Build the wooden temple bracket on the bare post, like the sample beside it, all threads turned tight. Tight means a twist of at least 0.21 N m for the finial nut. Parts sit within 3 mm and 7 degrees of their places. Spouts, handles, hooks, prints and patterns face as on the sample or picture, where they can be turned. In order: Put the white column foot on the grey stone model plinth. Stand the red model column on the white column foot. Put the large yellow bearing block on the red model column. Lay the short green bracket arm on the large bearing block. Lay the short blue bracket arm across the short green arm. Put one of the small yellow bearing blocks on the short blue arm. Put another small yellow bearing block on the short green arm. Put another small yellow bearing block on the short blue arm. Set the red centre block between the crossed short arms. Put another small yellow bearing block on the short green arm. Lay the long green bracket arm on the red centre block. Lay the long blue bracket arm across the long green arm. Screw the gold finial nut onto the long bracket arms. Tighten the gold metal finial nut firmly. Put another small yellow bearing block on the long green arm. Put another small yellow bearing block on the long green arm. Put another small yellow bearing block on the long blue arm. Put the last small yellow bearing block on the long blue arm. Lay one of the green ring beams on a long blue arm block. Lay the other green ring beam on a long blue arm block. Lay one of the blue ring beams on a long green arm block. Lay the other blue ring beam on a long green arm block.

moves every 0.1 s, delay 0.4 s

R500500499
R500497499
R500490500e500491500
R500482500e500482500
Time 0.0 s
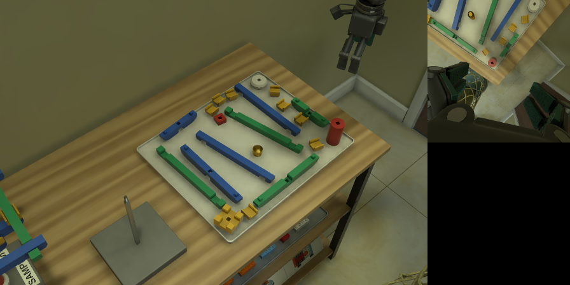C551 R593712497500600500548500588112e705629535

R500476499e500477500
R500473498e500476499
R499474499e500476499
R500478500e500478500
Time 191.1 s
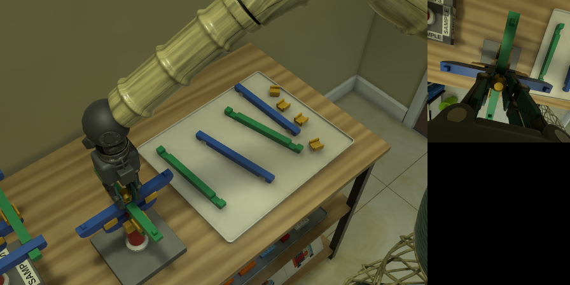C551 R454726400500600500586500552027e550600427

R499498499499545501500e500499502
R500498499499544501500e500499500
R500498499499541501500e500499502
R500498499500534501500e500500503
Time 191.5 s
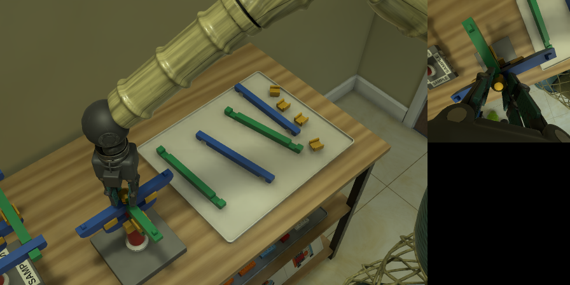C551 R454726400500600501599500486027e550599424

R500498499500519501500
hold
hold
R500499499500500500500
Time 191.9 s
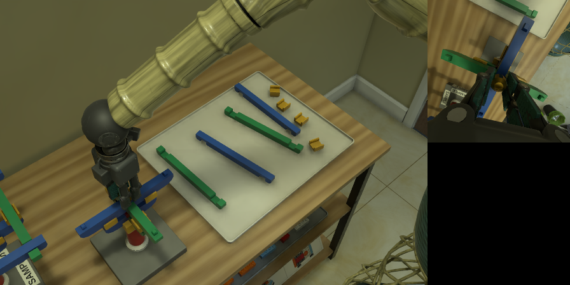C551 R454726400500600501571500430027e550599424

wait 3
R500500499500500500510
hold
R501500500
R501500500500499500500
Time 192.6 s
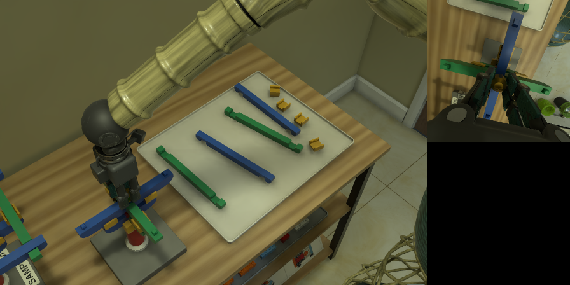C551 R454726400501600501563500422027e550600425

R501499500500498500500
R500499500500487500500
R499499500500472500500
R499500501500459500500e496505526
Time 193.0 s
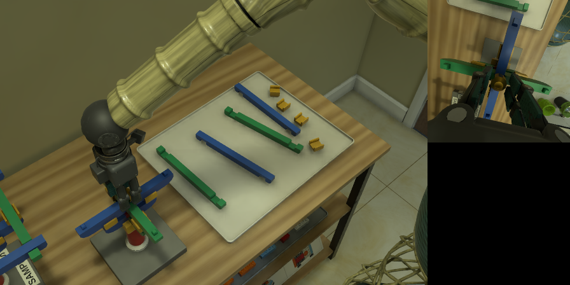C551 R454726400500600501563500422037e550600425

R500500500500451500500
R500500500500449500500e496509532
R500500500500448500500
R500500500500448500500e496512530
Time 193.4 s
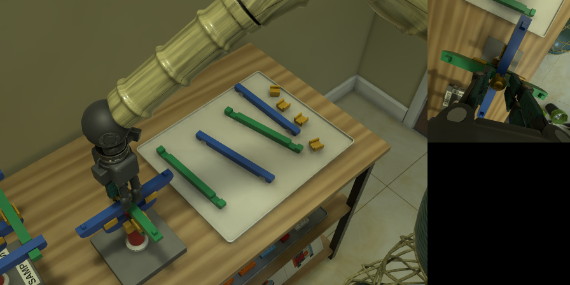C551 R454725400500600501578500437037e550600428

R500500500500448500500
R500500500501448500500e496514528
R500500500501448500500
R500500500500448500500
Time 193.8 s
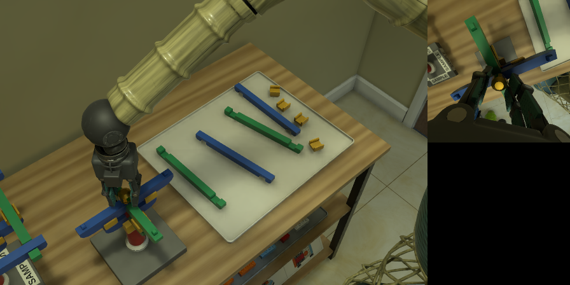C551 R454725400500600501600500508037e548604441

R500500500500448500500e497517524
R501500500500448500500
R500500500500448500500e496518520
R500500500500448500500
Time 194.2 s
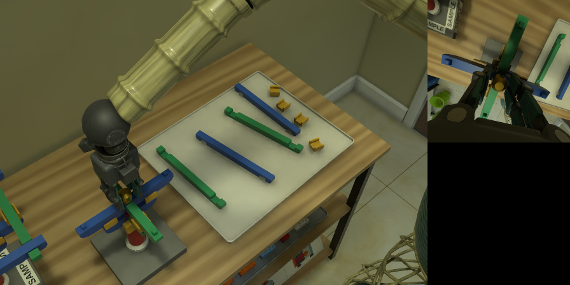C551 R454725400500600501565500576037e546610453

R500501499501448500500e497518517
R500500499501448500500
R501500500500448500500e497517514
R500500500500448500500
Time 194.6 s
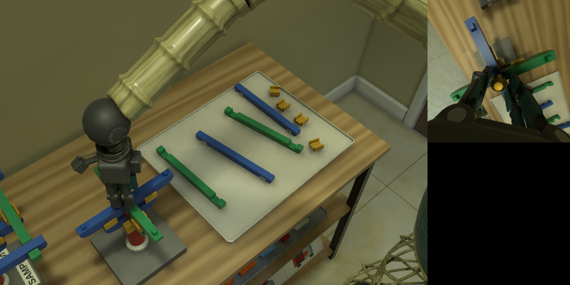C551 R454725400499600500491500600037e545617462

R501501500501448500500e497518512
R500500500501448500500
R500500500500448500500e498516511
R500500499500448500500
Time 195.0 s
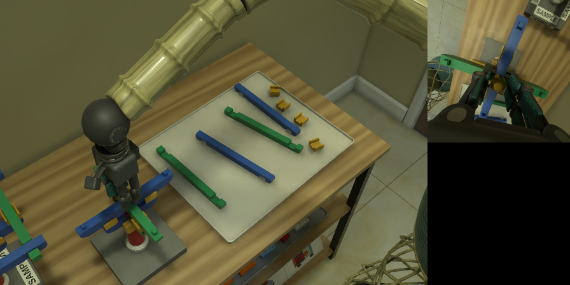C551 R454725400500600500423500564037e543624469

R501501499500448500500e498515508
R501500500501448500500
R500500500501448500500e498515507
R500500499500448500500
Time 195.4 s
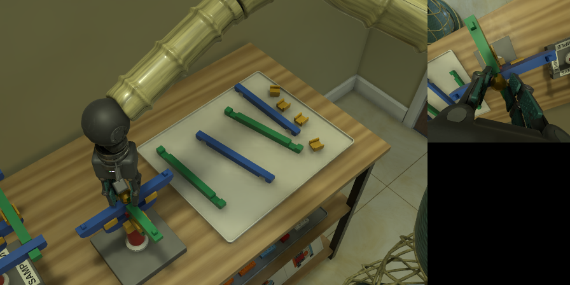C551 R453725400500600500400500491037e542631474

R500501500500447500500
R501500500501448500500e499511505
R501499500501448500500
R500500500500454500500e499511504
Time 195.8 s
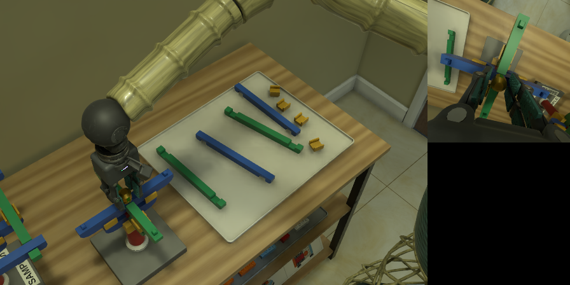C551 R454725400500600500429500430037e542637477

R500500500500462499500
R500500500500477500500
R500499500500492500500
hold
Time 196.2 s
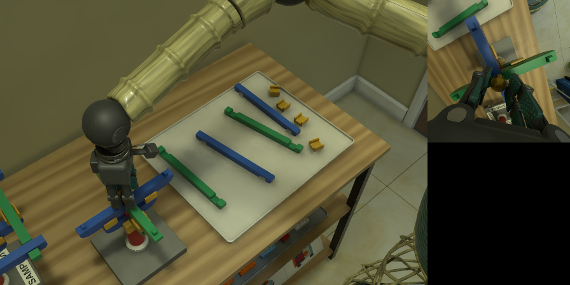C551 R454725400500600501500501400037e541642479

R500500500500500500479
hold
hold
hold
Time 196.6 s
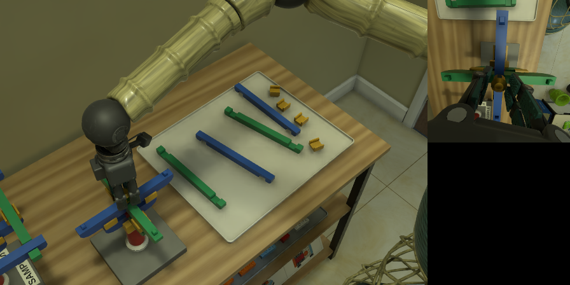C551 R454725400500600500545500411037e541644480

hold
hold
hold
hold
hold
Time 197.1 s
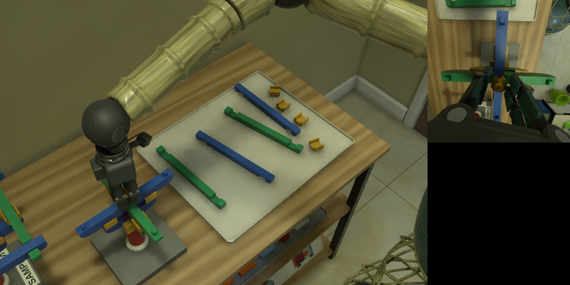C551 R454725400500600500545500411034e541644480

hold
R500500500500515500500e500499500
R500500500500532500500
R500500500500543500500e500492496
R500500500500549500500
R500500500500552500500e501490496
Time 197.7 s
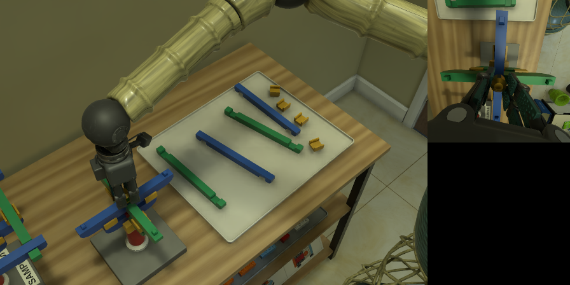C551 R454725400500600500543500410027e541644480

R500500500500553500500
R499500500500553500500e501489494
R499500500500553500500
R500499500500553501500e502486494
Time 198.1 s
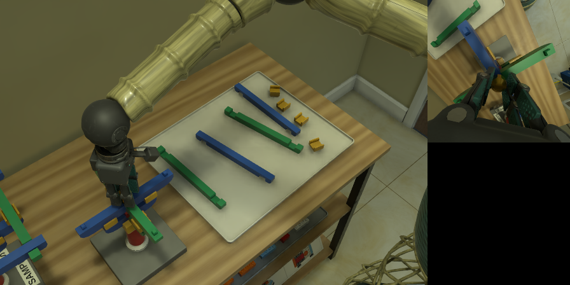C551 R454725400500600500477500403027e541641478

R500499501500553501500
R500499501500553500500e502485492
R500499501500551500500
R500499501500538500500e501489493
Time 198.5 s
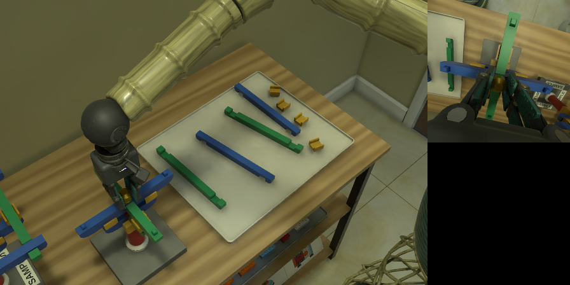C551 R454725399501600500415500448027e542636476

R500499501500525500500
R500499501500519500500
R500499500500518500500
R500499500501518500500e500496496
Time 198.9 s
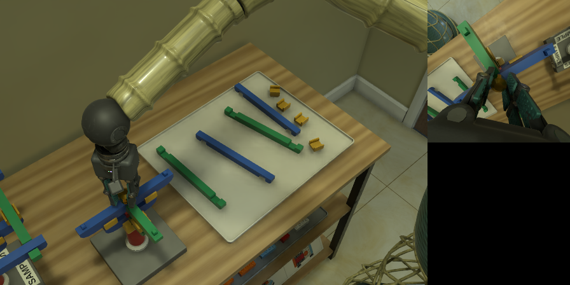C551 R454725399500600499402500521027e543630473

R500499500500519500500
R500499501500532500500
R500499501500545500500e502484487
R500499500500552500500
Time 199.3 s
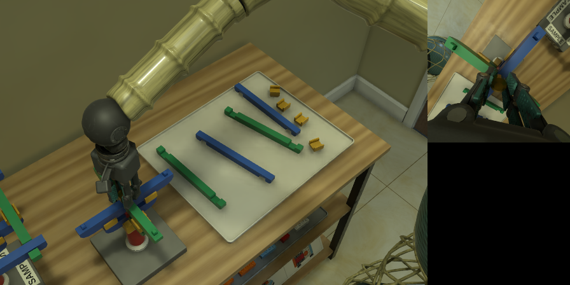C551 R454726400500600499411500546027e543627471

R500499500500553500500e503483484
R500499500500553500500
R500499500500553500500e503483481
R500499500499553500500
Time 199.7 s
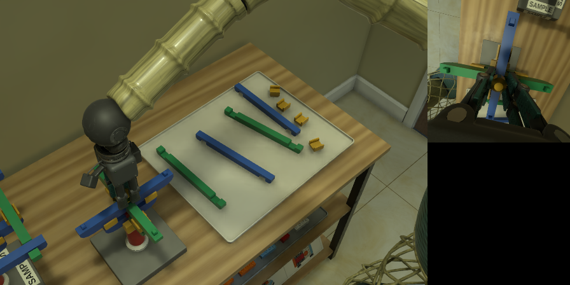C551 R454726400500600499450500587027e544623468

R500499500499553500500
R500498500499553500500e504484478
R500498499500550500500
R500498499500538500500
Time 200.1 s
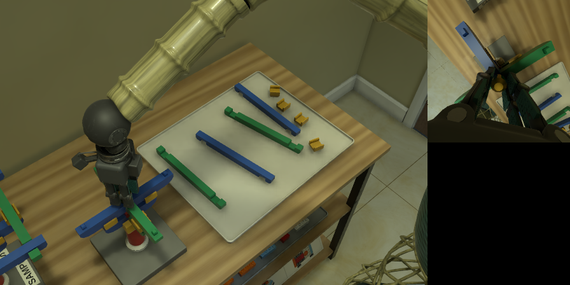C551 R454726400499600500518500598027e545615460

R500498499500525501500e502493490
R500498499500519501500
R500498500499517500500
R500498499499517500500
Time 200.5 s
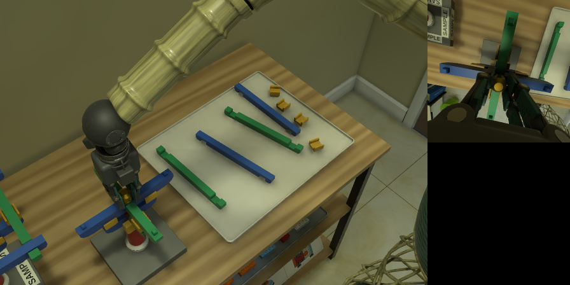C551 R454726400500600500582500557027e546608450

R500498499500520501500
R500498499500532501500
R500498499499545500500e504490477
R500498499500551501500
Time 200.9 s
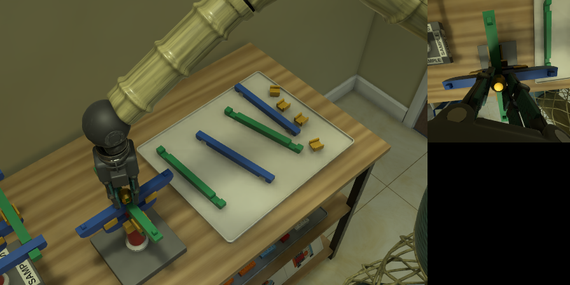C551 R454726400500600500597500524027e547606445

R500498498500552501500e505491471
R500498498500546500500
R500498498500537501500
R500498499500521501500
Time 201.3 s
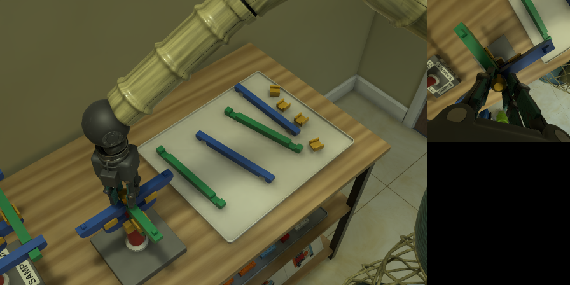C551 R454726400500600500595500470027e548603438

hold
hold
R500500500500500500500
hold
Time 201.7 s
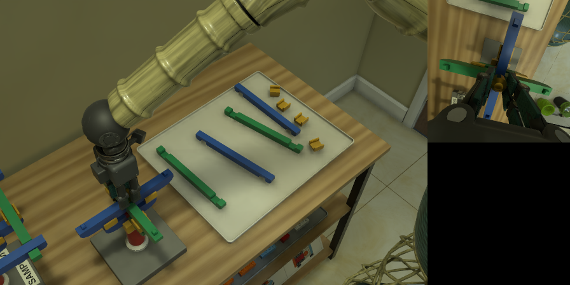C551 R454726400501600500560500420027e550600426

hold
hold
R500500500500500500500
hold
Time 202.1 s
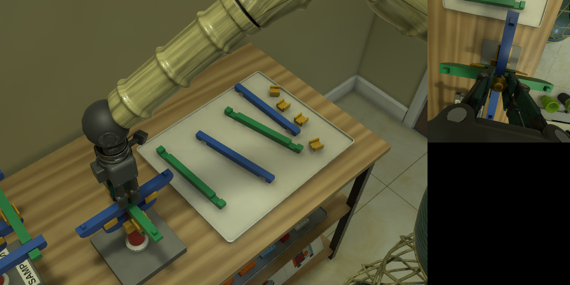C551 R454726400501600500558500418027e550600425

hold
hold
R500500500500500500510
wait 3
R501500500500499500500
R500499499500489500500
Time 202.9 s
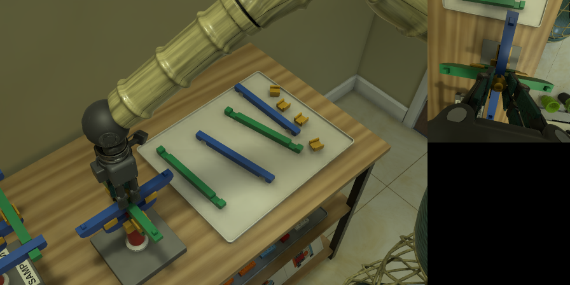C551 R454726400501600500557500418029e550600425

R500498499500475501500
R500498500501463501500e497503522
R500499500501453500500
R500500501500449500500
R500501500500448500500e495511531
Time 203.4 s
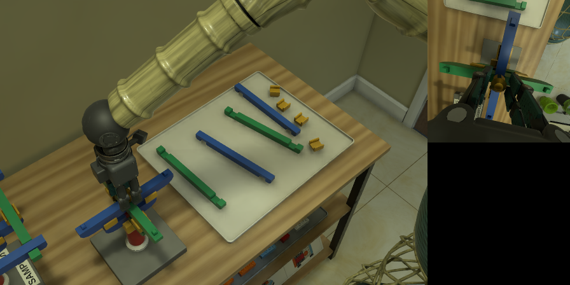C551 R454726400501600500563500422037e550600426

R500500500501447500500
R500500500501447500500e495514529
R499499500500447500500
R500500501500448499500
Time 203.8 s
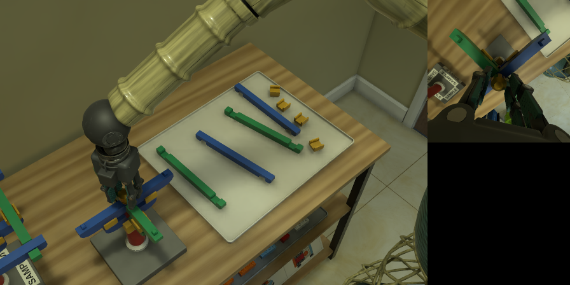C551 R454726400500600500597500477037e549602437

R500500501500448500500e496515525
R500501500500448500500e496518525
R500500500501448500500
R500501499501447500500e496518520
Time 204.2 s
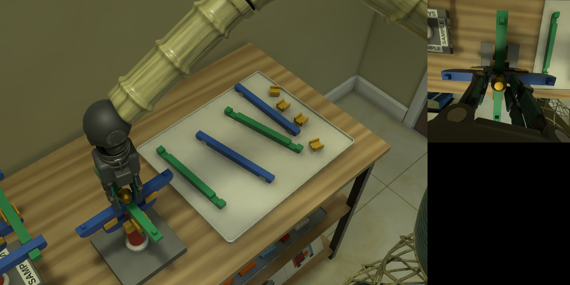C551 R454725400499600500584500554037e547608449

R500500499500447500500
R500500500500448500500e496519518
R500500500500447500500
R501500499501447500500e497518514
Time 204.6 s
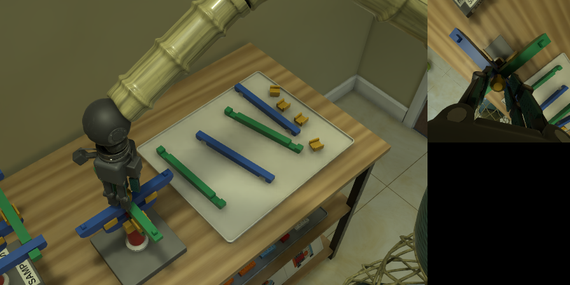C551 R454726400499600500522500598037e545615459

R500500499501448500500
R500501499500448500500
R500500500500447500500e498516512
R501500500500447500500
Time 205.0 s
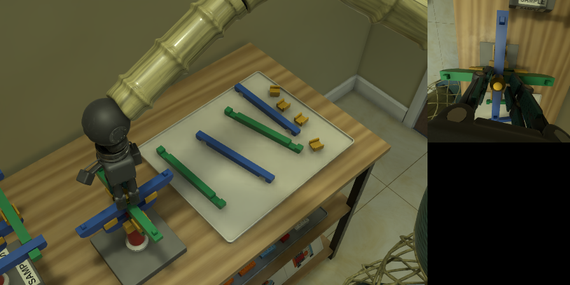C551 R454725400500600499445500583037e544623467

R501501500500448500500e498516510
R501500499501448500500
R501500500501447500500e498514507
R500500500500447500500
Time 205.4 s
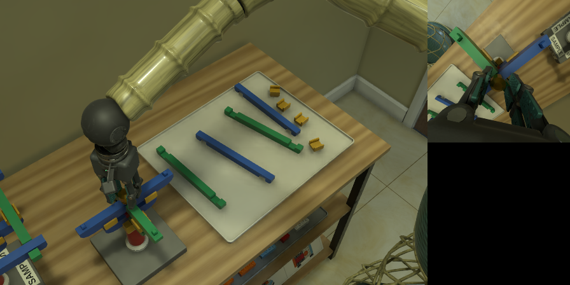C551 R453725400500600500402500519037e543629472

R500501500500447500500e498515507
R500500500500447500500
R501500499500447500500e499513506
R501499500501447500500
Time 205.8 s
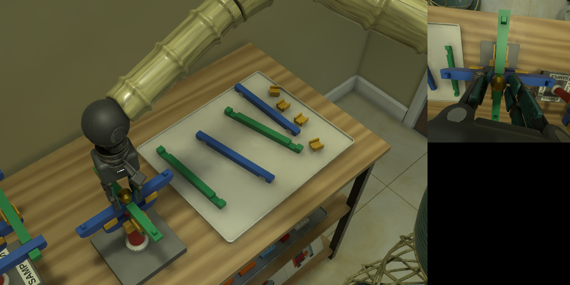C551 R454725400500600500418500443037e542635476

R501500500501452500500e499511504
R500500500500458500500
R500501500500472500500
R500500500500488500500
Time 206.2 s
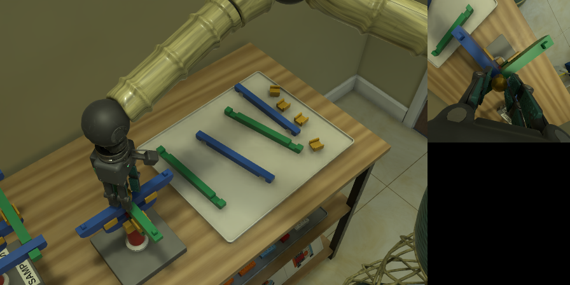C551 R454725400500600500483500401037e541641479

hold
R500499500500500500479
hold
hold
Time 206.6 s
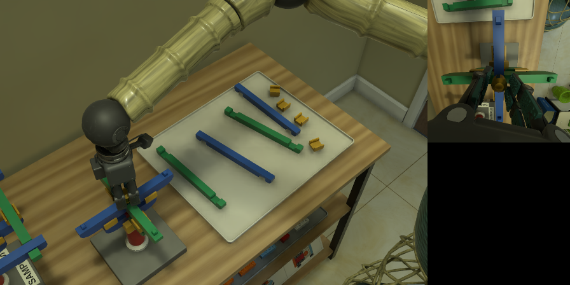C551 R454726400500600501542501409037e541644480

hold
hold
R500500500
hold
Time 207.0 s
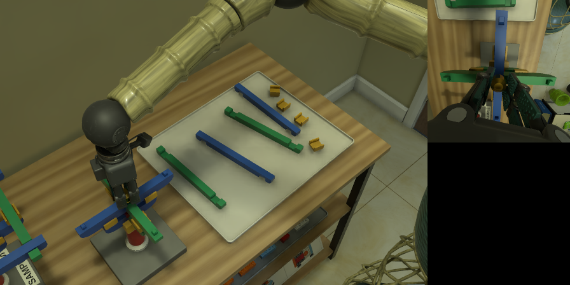C551 R454725400500600501545500410027e541644480

hold
R500500500500516500500e501498500
R500500500500532500500
R500500500500543500500e501492497
R499500500500549500500e501493497
R499500500500552500500
R499500500500552500500e502489496
R499500501500553501500
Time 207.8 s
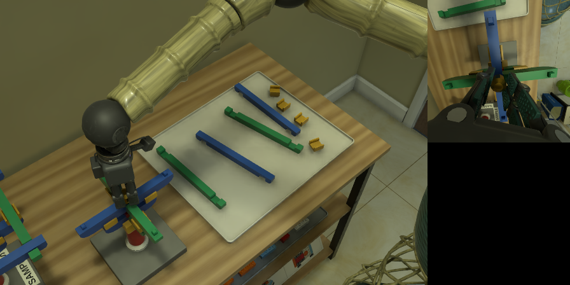C551 R454726400500600500529500404027e541643479

R499500501500553501500e502486495
R499500501500553501500
R499500501500553501500e502487494
R499500501500553500500
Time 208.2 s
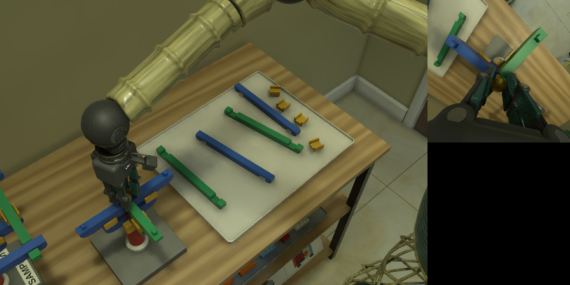C551 R454726399501600500449501414027e541639477

R499499501500553500500e502485492
R499499501500552500500
R499499501500553500500e502485490
R500499501500553500500
